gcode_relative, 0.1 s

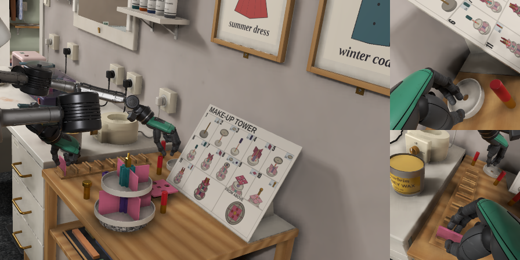R 390 210 790, -7 33 -94, 97 22 0, 16, tips 15 31 124, 24 62 125, 7 62 126, -10 40 66, -21 39 59. L 764 232 796, 22 -11 -97, -86 45 -25, 13, tips 15 -32 124, 24 -61 125, 6 -61 125, -10 -41 66, -22 -39 60. Base. Camera 171 -1254 1432, 40 86 -32, 92 -38 11

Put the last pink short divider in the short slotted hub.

T1 G91 G1 X0.0 Y0.0 Z0.0 A0.0 B0.0 C0.0 S15.1
T1 M100 (thumb) 0.0 1.0 0.0
T1 M100 (index) 0.0 -1.2 0.0
T1 M100 (middle) 0.0 -1.7 0.0
T2 G91 G1 X0.0 Y0.0 Z0.0 A0.0 B0.0 C0.0 S14.0
